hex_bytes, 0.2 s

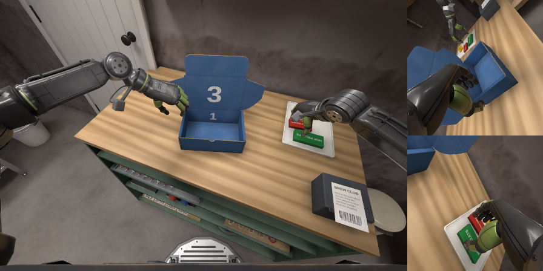R 352 470 414, 18 98 3, -9 -1 100, 58, tips 15 10 125, 21 83 125, 4 83 126, -12 85 122, -28 86 109. L -104 420 435, 11 97 24, -99 9 9, 40, tips 14 -19 124, 21 -74 125, 4 -74 125, -13 -75 122, -27 -77 109. Base. Head 0 52. Camera 560, 0 79 62, 100 0 0

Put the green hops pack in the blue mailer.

7347EE8918727EF9C9653800800800800800800800800800800800800800800800800800800800800800967800800800800800800800800800800800800800800800800800800800800
